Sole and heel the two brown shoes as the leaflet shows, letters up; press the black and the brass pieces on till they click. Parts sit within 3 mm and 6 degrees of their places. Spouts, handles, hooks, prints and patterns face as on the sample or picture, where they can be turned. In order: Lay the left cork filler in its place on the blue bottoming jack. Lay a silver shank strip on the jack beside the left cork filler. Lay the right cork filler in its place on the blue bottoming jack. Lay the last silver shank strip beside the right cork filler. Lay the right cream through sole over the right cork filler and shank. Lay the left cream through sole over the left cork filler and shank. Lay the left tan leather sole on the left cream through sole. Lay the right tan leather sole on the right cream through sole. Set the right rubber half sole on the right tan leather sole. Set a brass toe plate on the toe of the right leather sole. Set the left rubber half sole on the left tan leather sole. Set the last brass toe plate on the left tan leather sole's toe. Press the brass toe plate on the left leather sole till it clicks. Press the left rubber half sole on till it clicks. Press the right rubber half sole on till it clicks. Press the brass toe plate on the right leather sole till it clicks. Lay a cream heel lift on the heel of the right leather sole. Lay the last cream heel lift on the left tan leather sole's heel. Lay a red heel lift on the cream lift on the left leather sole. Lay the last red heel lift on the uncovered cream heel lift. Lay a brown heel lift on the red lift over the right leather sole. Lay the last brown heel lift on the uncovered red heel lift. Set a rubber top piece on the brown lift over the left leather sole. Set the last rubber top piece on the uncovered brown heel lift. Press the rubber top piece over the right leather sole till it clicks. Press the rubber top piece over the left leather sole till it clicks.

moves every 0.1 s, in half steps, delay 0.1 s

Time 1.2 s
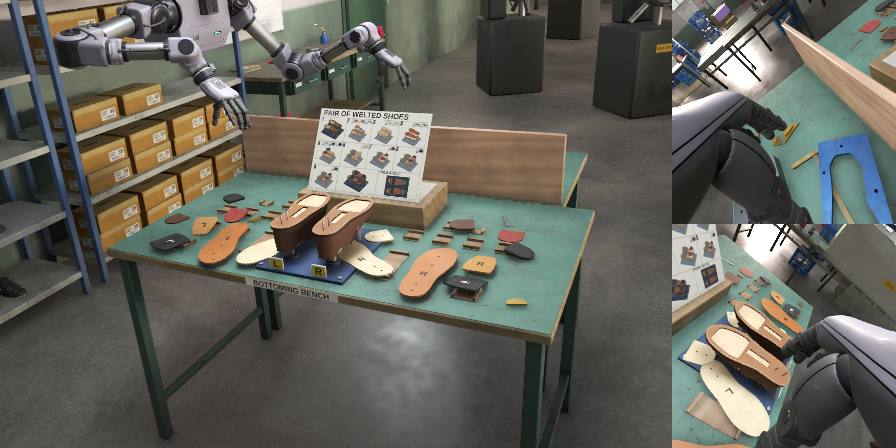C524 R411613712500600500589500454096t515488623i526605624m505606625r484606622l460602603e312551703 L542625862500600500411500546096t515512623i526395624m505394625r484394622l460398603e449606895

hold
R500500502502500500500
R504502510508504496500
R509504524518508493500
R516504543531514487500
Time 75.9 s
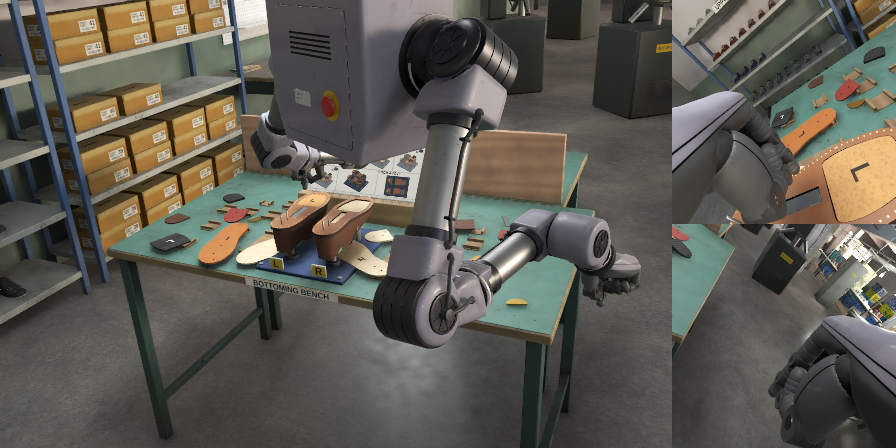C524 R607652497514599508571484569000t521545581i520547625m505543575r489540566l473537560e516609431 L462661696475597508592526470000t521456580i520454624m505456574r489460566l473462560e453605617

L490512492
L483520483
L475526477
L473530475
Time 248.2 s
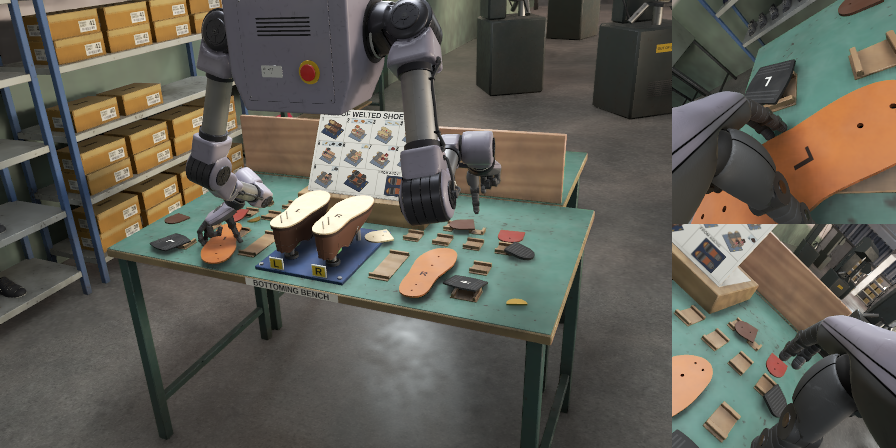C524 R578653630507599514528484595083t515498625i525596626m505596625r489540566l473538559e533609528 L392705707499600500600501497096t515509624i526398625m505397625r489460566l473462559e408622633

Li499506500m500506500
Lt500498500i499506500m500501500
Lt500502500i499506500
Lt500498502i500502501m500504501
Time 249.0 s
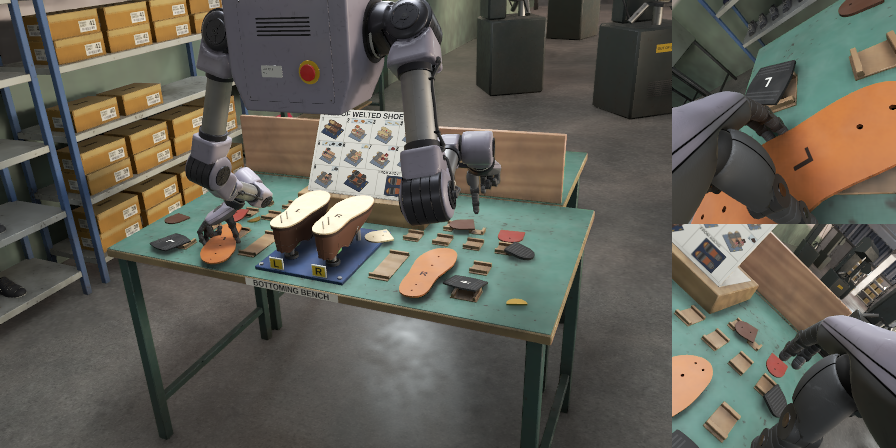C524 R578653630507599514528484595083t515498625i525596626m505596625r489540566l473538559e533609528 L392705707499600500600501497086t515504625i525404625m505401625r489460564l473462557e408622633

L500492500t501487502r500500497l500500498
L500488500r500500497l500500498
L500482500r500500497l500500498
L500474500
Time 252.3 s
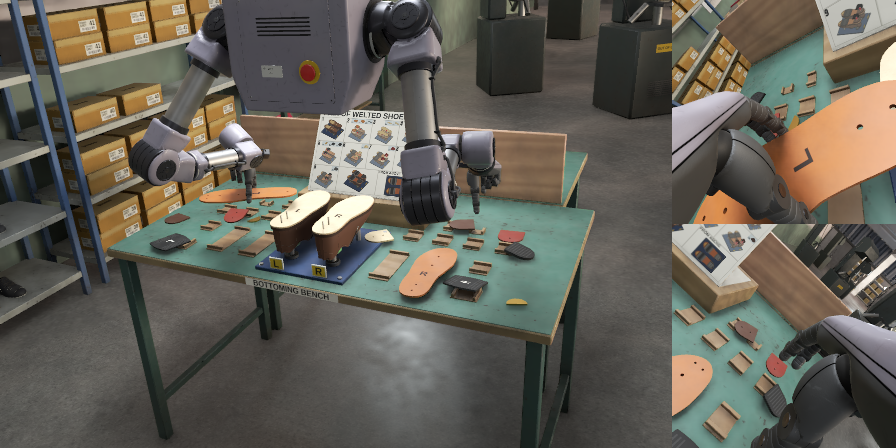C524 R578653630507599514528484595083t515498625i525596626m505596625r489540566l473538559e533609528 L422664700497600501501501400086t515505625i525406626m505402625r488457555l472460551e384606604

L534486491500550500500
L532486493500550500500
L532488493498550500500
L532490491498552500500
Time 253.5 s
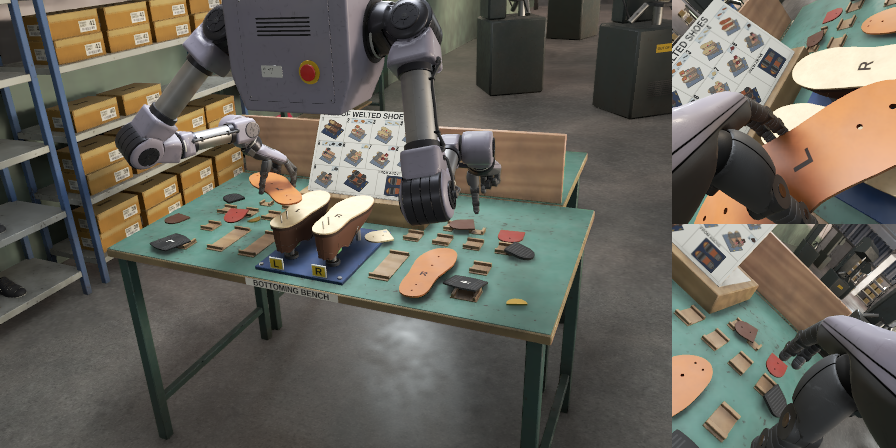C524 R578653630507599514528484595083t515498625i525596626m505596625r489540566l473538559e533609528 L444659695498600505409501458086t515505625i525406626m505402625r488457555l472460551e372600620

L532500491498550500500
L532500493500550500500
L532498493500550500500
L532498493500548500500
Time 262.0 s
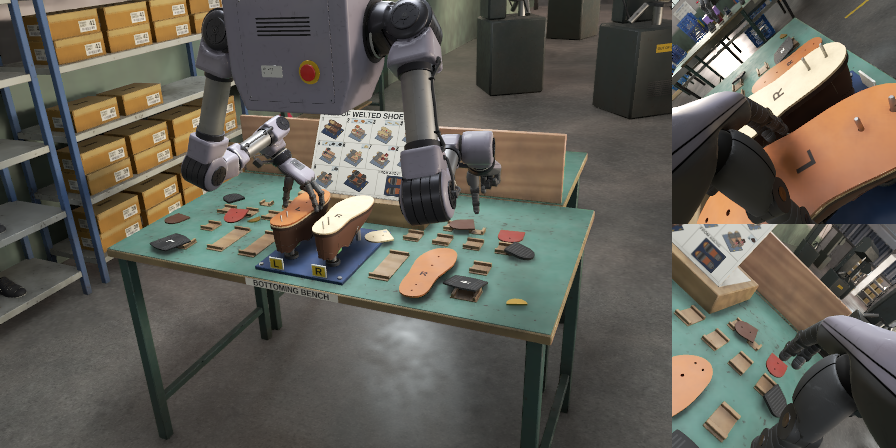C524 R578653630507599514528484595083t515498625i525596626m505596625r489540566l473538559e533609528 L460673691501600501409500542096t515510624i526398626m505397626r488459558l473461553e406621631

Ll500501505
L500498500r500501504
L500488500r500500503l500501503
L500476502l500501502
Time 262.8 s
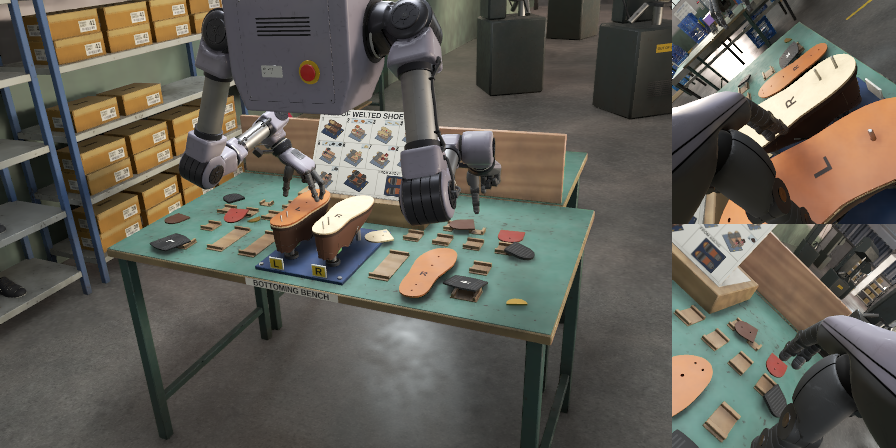C524 R578653630507599514528484595083t515498625i525596626m505596625r489540566l473538559e533609528 L461665693501600502409500542096t515510624i525400626m505396626r489460566l473463559e404620634

L504480506
L500494502
hold
hold
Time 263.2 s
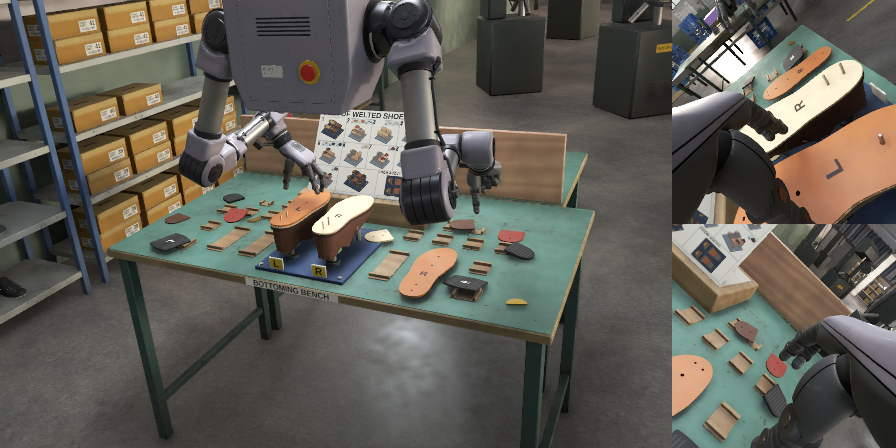C524 R578653630507599514528484595083t515498625i525596626m505596625r489540566l473538559e533609528 L461661694501600501409500542096t515510624i525400626m505396626r489460566l473463559e403620636

B499500501
B494502508
L500500500 B484504520
B472507535
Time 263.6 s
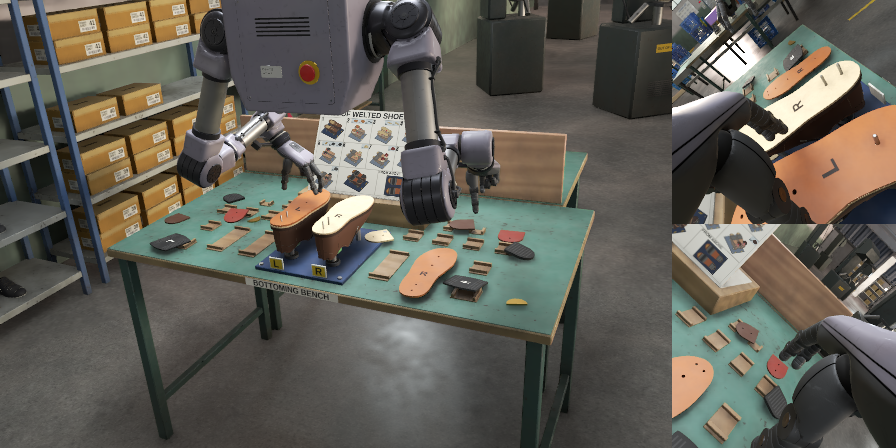C524 R577652631507599514526484595083t515498625i525596626m505596625r489540566l473538559e533609527 L459661693501600501408500540096t515510624i525400626m505396626r489460566l473463559e402620635

B461509549
B452510560
B446511568
B442511572
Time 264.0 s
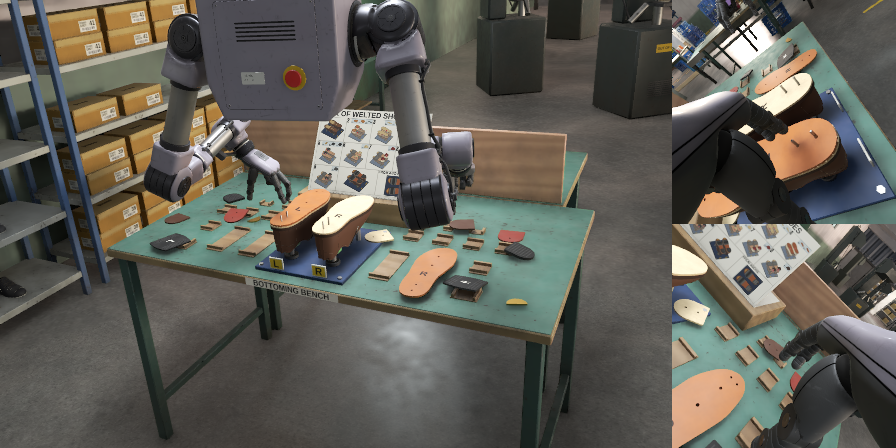C524 R559653631505599515511485598083t515498625i525596626m505596625r489540566l473538559e531610523 L433661675501600501403500526096t515510624i525400626m505396626r489460566l473463559e388620612

B441512574
B443511572
B448510566
B455509557
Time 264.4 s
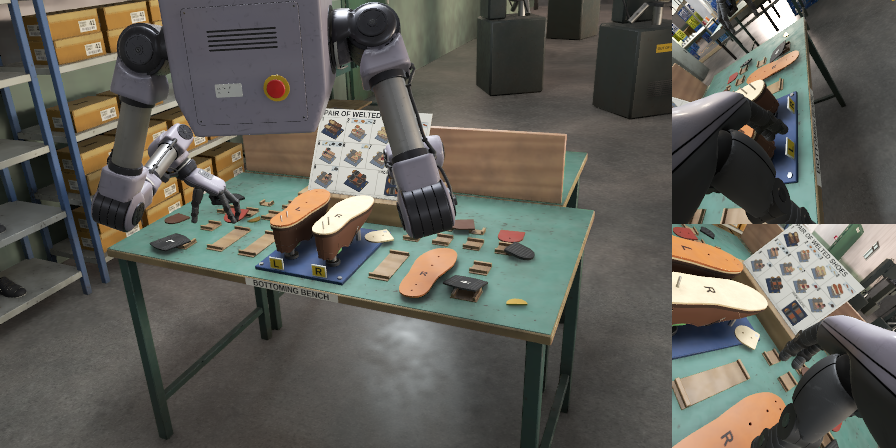C524 R533653626501599515490485598083t515498625i525596626m505596625r489540566l473538559e531610515 L401661641500600501400500504096t515510624i525400626m505396626r489460566l473463559e371620571

B463508548
B473506535
B484504520
hold
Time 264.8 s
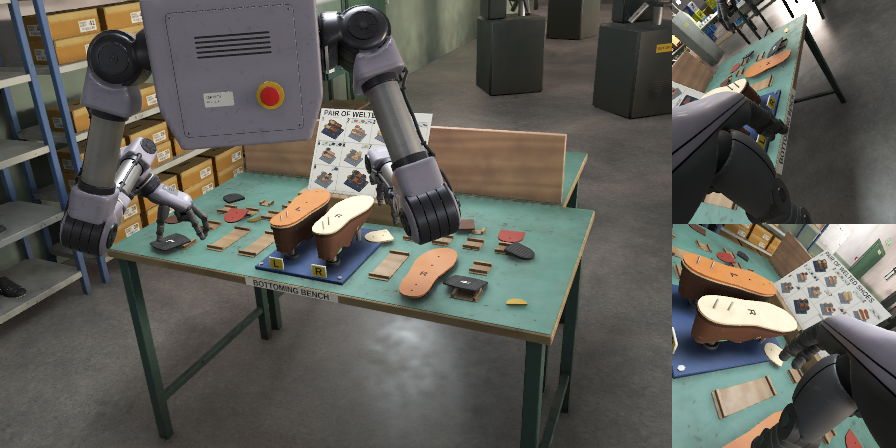C524 R520653621500599516477485596083t515498625i525596626m505596625r489540566l473538559e531610510 L387661619500600502400500491096t515510624i525400626m505396626r489460566l473463559e365620542

hold
hold
hold
hold
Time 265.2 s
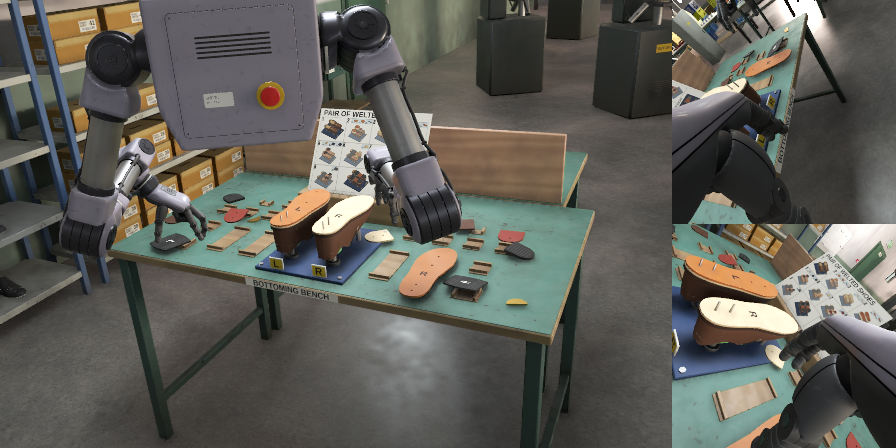C524 R520653621499599516477484596083t515498625i525596626m505596625r489540566l473538559e532609510 L386661619500600502400500491096t515510624i525400626m505396626r489460566l473463559e365620540

hold
R510512506498492500500t500498500i500502500m500502500 L498498500500492498500
R521528515496482500500t500495500i501506500m500505500 L494496498500480498500
R533544523496474500500t500492499m500509500 L492494494500470496500
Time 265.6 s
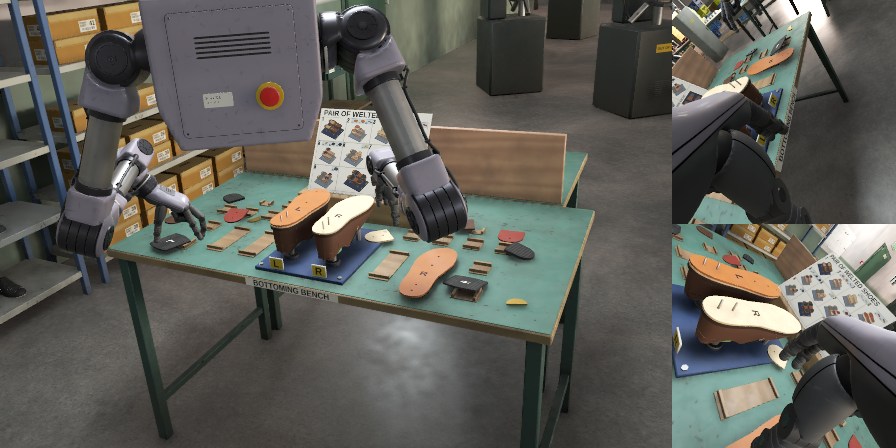C524 R521655622499599515472486595085t515496625i525597626m505597625r489540566l473538559e534609511 L386660619501600502401501486096t515510624i525400626m505396626r489460566l473463559e364619539

R541556530494466500500i501505499 L488492493502462496500
R550570536492458498500i500503499 L484490491504452496500
R560576541492454496500 L484488493504446494500
R562580543492452496500t500499500 L484488491504444494500
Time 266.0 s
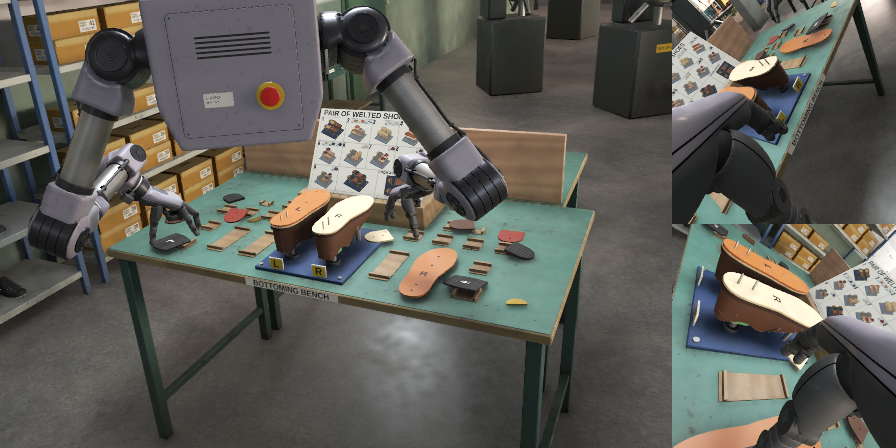C524 R531668629497600509447491584096t515490624i526604625m505605625r489540566l473538559e554605524 L383659617503600504410504456096t515510624i525400626m505396626r489460566l473463559e356614529

R560580543492450496500 L482488489506442494500
R554570538492454498500 L484488489506442496500
R545560532494460498500 L482490489506442496500
R535548526496468496500 L484490491506442496500
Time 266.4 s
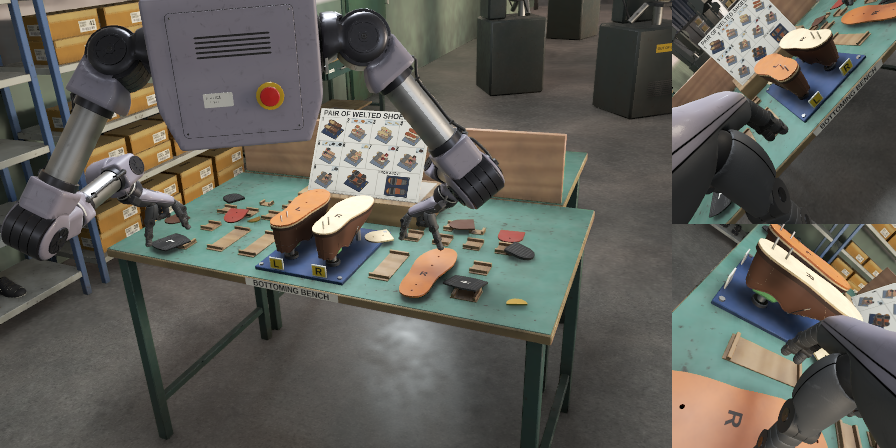C524 R543684637497600502422496562096t515489623i526605625m505605625r489540566l473538559e558608545 L380656616504600509437509423096t515510624i525400626m505396626r489460566l473463559e353607515

R523534517496478496500 L484488489506444498500
R512518507 L486490489506448500500
R504506502 L488492491504456500500
L490496494504466500500
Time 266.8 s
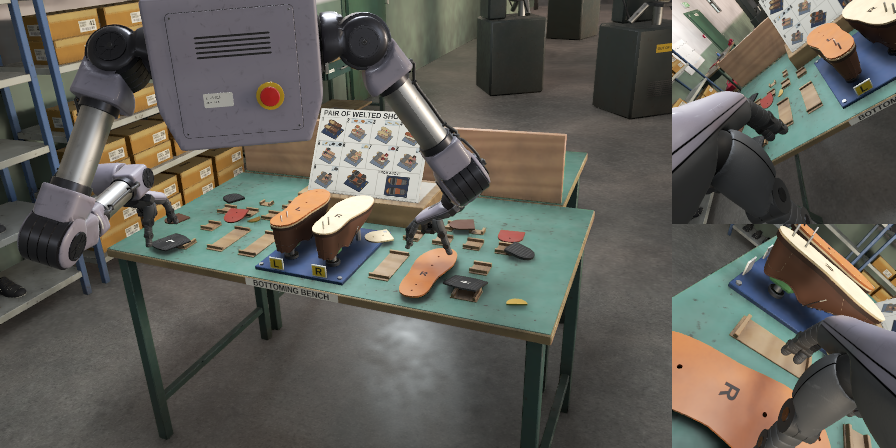C524 R548690640499600500414499551096t515489623i526605625m505605625r489540566l473538559e554611558 L377653614501599514472514405096t515510624i525400626m505396626r489460566l473463559e365608504

L492496498502476500500
R500500500500498500500 L498498498502486500500
R500500500 L500500500
hold
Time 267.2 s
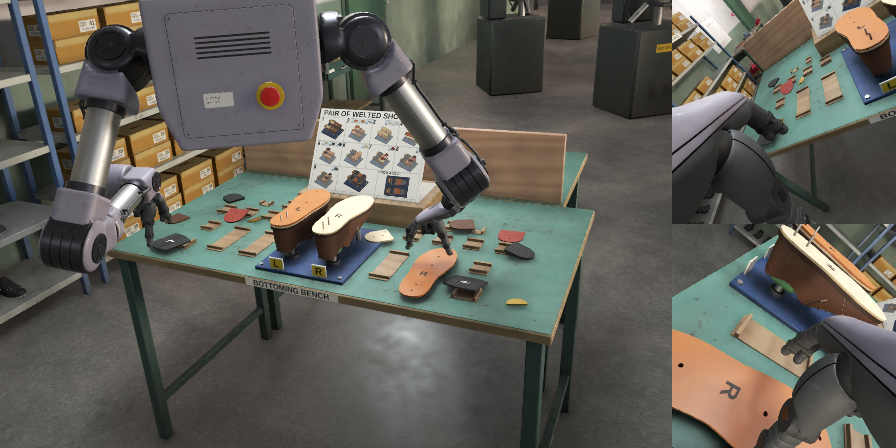C524 R547690640499600500414499550096t515489623i526605625m505605625r489540566l473538559e554612558 L375652613499599516487516402096t515510624i525400626m505396626r489460566l473463559e375609501

hold
R498510496
R496522492
R493534488
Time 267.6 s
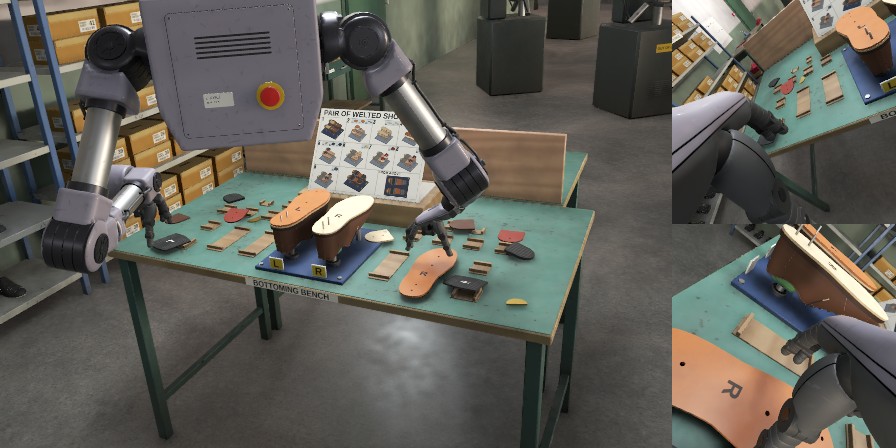C524 R547693639499600500413499550096t515489623i526605625m505605625r489540566l473538559e553612558 L375653613499599516487516402096t515510624i525400626m505396626r489460566l473463559e376609501

R493542488
R492544492
R494540494
R496532496
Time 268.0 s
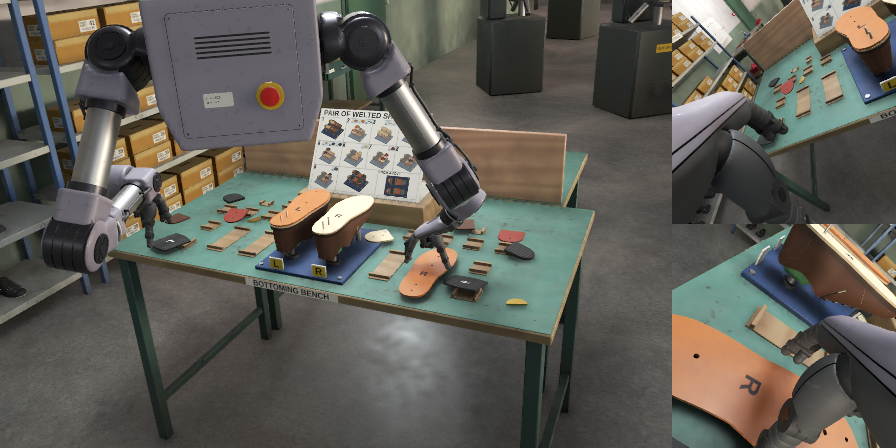C524 R546701637499600500414499550096t515489623i526605625m505605625r489540566l473538559e549614560 L375653613499599516487516402096t515510624i525400626m505396626r489460566l473463559e376609501

R500522500
R500512502
R500504500
hold
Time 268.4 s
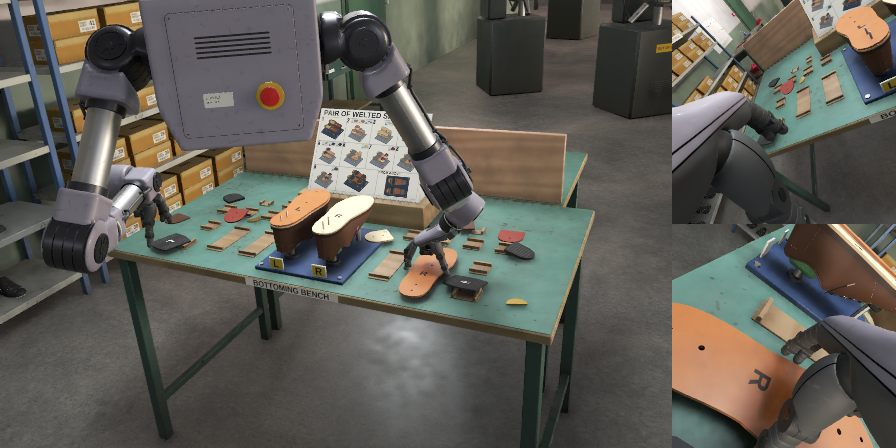C524 R546705637499600500414499550096t515489623i526605625m505605625r489540566l473538559e547615562 L375653613499599516487516402096t515510624i525400626m505396626r489460566l473463559e376609501

Rt500503501i500496501m500499500
Rt500507501i499493501m500495500
hold
Rt500505500i500496500m500495500
Rt501500500i500501500m500499500
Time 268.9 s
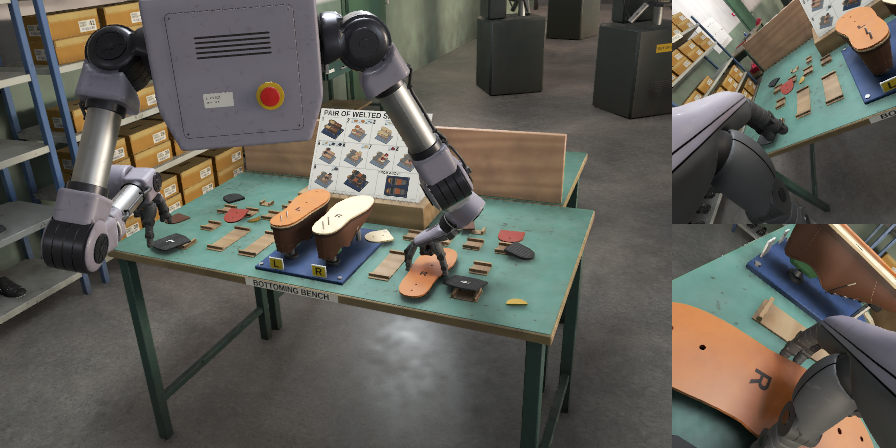C524 R546705637499600500414499550090t515495624i525598626m505601625r489540566l473538559e547615562 L375653613499599516487516402096t515510624i525400626m505396626r489460566l473463559e376609501

Rt500506501i500498500m500497500
Rt500513502i500495501m500494500r500500497l500500497
Rt500518502i499492501m500492500
Rr500500497
R500496500t501517501i500492501m500490500r500500497l500500498
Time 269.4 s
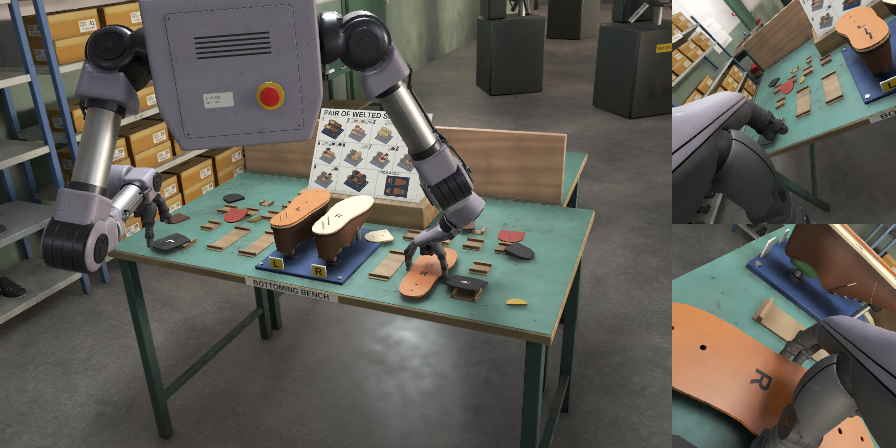C524 R546705637499600500414499550087t515496625i525597626m505601625r489540563l473538557e547615562 L375653613499599516487516402096t515510624i525400626m505396626r489460566l473463559e376609501

R500492500l500500498
R502488500r500500497l500500498
R500484500m500491501r500501497l500500498
R500480500
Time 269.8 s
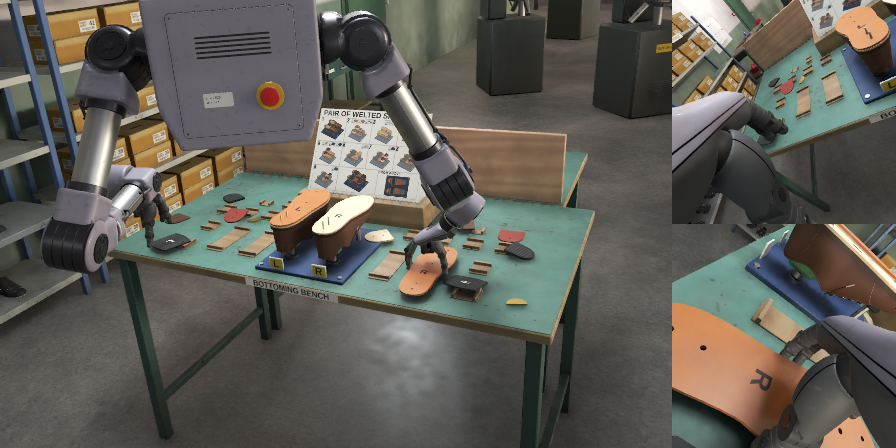C524 R546703637499600500414499550086t515497624i525597626m505600625r489540560l473538555e547615561 L375653613499599516487516402096t515510624i525400626m505396626r489460566l473463559e376609501

R500474500r500501498l500501498
R502470502
R502472500r500501498l500501498
R500476500
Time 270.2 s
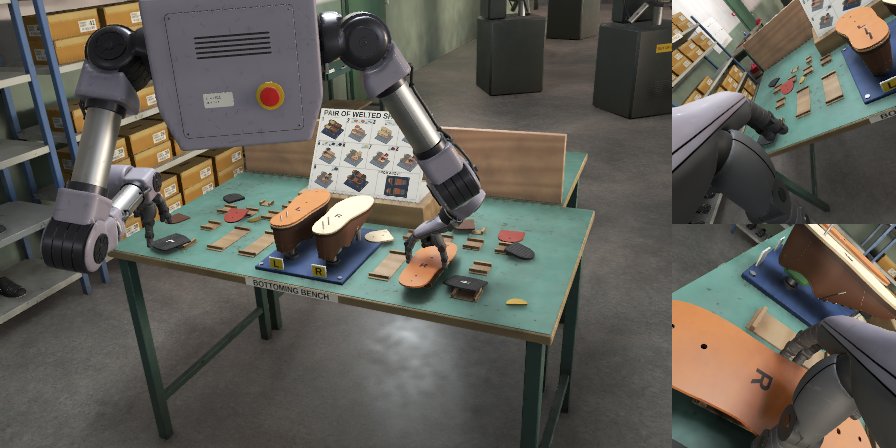C524 R546698637499600500414499550086t515497624i525597626m505600625r488541558l473539553e550614558 L375653613499599516487516402096t515510624i525400626m505396626r489460566l473463559e376609501

R498480500
Rr500501499l500501499
R500496500
hold
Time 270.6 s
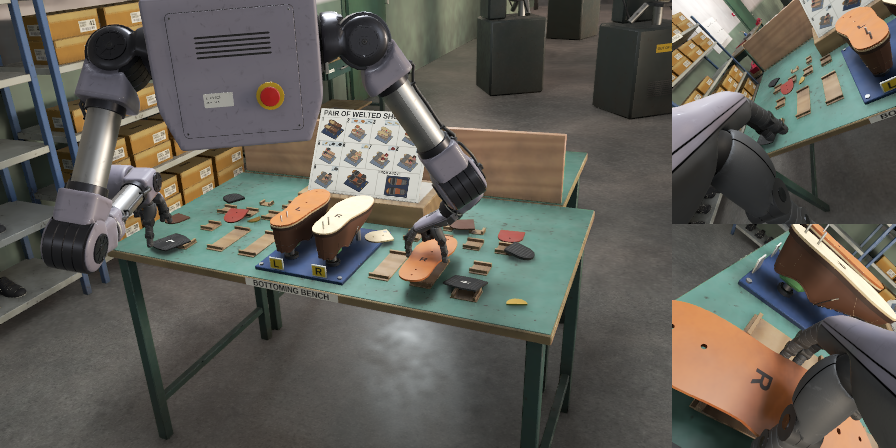C524 R546694637499600500414499550086t515497624i525597626m505600625r488542556l472539551e552613556 L375653613499599516487516402096t515510624i525400626m505396626r489460566l473463559e376609501

hold
R500500500
hold
hold
R502500502
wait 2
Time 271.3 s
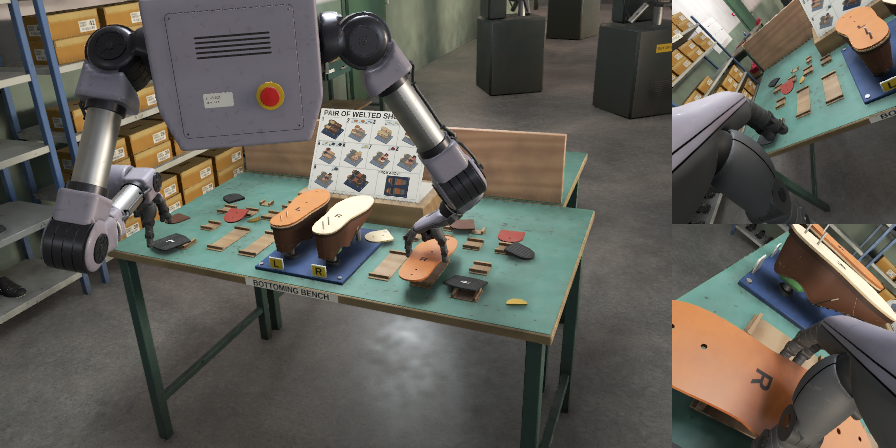C524 R546694637499600500414499550086t515497624i525597626m505600625r488543555l472540551e552613556 L375653613499599516487516402096t515510624i525400626m505396626r489460566l473463559e376609501

hold
R490492508
R477482515
R467472523502500498500
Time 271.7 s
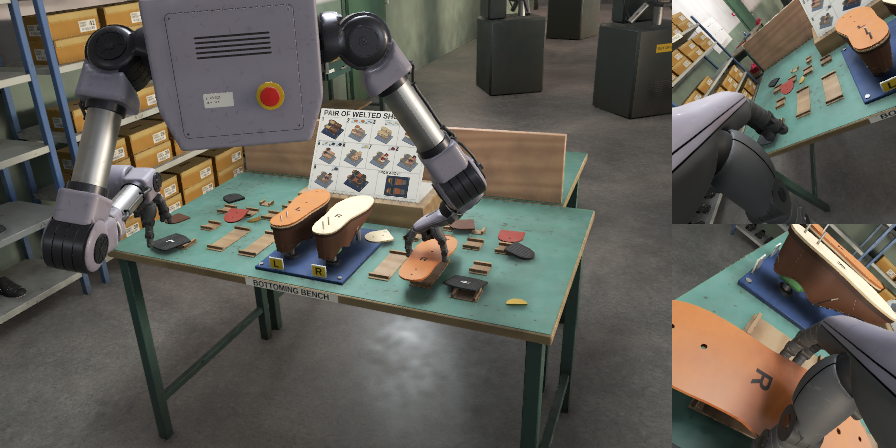C524 R544693638499600500413499550086t515497624i525597626m505600625r488543555l472540551e551613557 L375653613499599516487516402096t515510624i525400626m505396626r489460566l473463559e376609501

R461466528
R450458536
R442452544502500500500
R436448547
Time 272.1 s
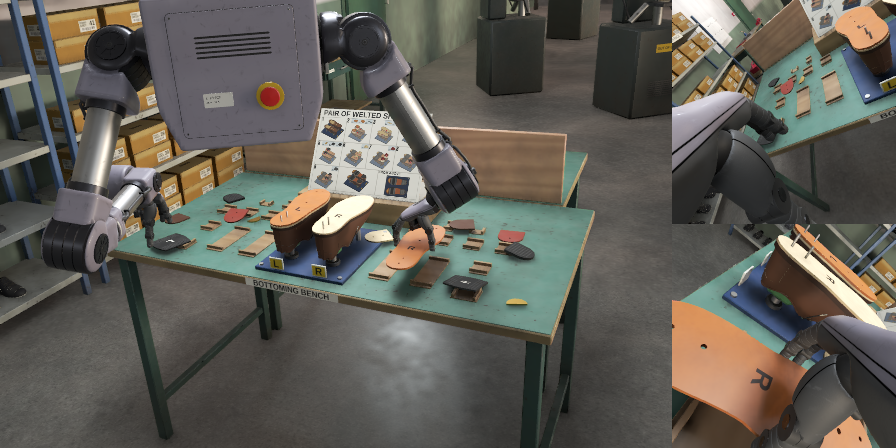C524 R537687644500600501413499550086t515497624i525597626m505600625r488543555l472540551e548615558 L375653613499599516487516402096t515510624i525400626m505396626r489460566l473463559e376609501

R434446547502500500500
R434444547502500498500
R436448545502500498500
R432448549
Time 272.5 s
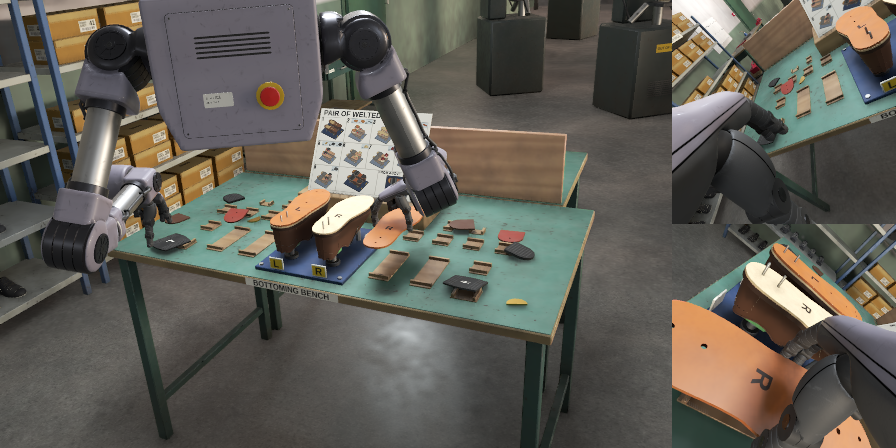C524 R523675654500600503414499550086t515497624i525597626m505600625r488543555l472540551e538619563 L375653613499599516487516402096t515510624i525400626m505396626r489460566l473463559e376609501

R432450549502500500500
R432452549
R428456551502498498500
R428466551502498498500
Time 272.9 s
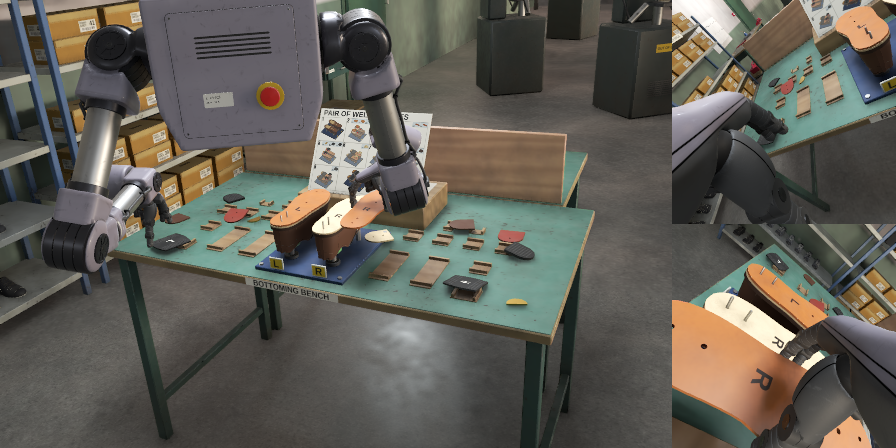C524 R508665664501600504414499550086t515497624i525597626m505600625r488543555l472540551e523622573 L375653613499599516487516402096t515510624i525400626m505396626r489460566l473463559e376609501

R430474551
R440492543502500500500 L500500500
R452510534
R471526519
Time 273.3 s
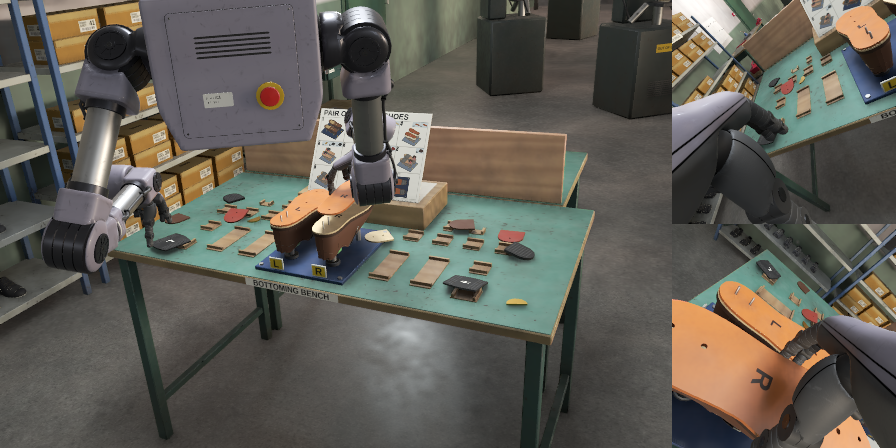C524 R492660676501600505413499550086t515497624i525597626m505600625r488543555l472540551e505620586 L375653613499599516487516402096t515510624i525400626m505396626r489460566l473463559e376609501

R492530506502500498500
R502520498
hold
hold
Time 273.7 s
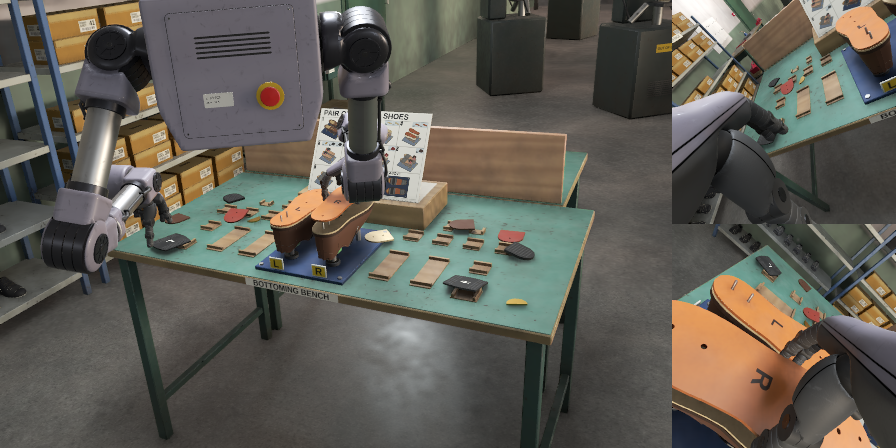C524 R490665677502600506413499550086t515497624i525597626m505600625r488543555l472540551e504620586 L375653613499599516487516402096t515510624i525400626m505396626r489460566l473463559e376609501

hold
R500506502
R498512502
R498512502
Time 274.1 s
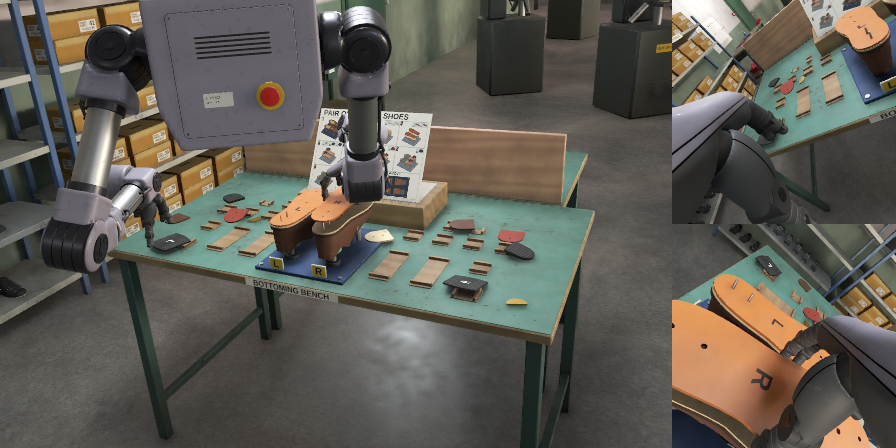C524 R490665678502600506413499549086t515497624i525597626m505600625r488543555l472540551e504620586 L375653613499599516487516402096t515510624i525400626m505396626r489460566l473463559e375609501

R500512500
R500512500
R500508500
R500504500
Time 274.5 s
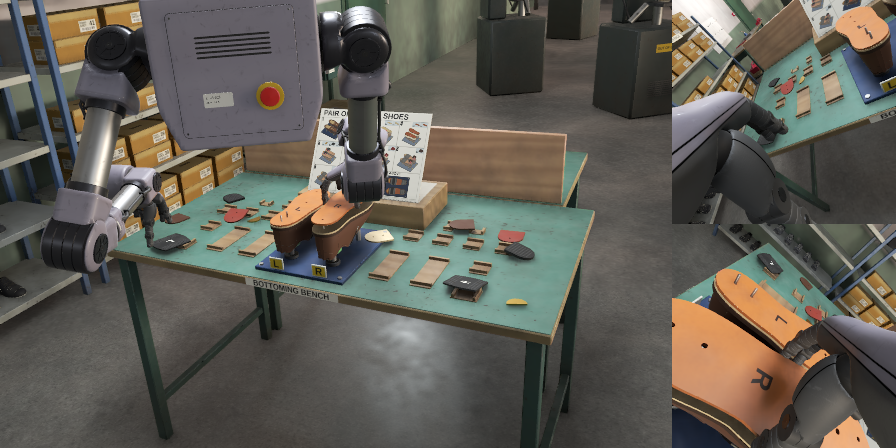C524 R490668678502600506413499549086t515497624i525597626m505600625r488543555l472540551e504620586 L375653613499599516487516402096t515510624i525400626m505396626r489460566l473463559e375609501

hold
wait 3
R502498500
R502498502
R502500502
